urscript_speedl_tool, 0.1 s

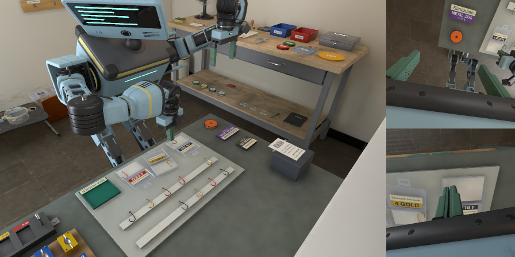R -77 641 850, 0 100 1, 56 -1 83, 1. L 129 370 1025, 0 100 0, -69 0 -72, 110. Base. Camera 687, 1 57 82, 100 -2 0

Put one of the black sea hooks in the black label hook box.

speedl(in_tool([-0.004, 0.002, 0.028, 0.00, -0.01, -0.04]), a=5) # right
rq_move(255) # right
speedl(in_tool([0.000, 0.000, 0.000, 0.00, 0.00, 0.00]), a=5) # left
rq_move(0) # left
set_base([0.000, 0.000, 0.00])
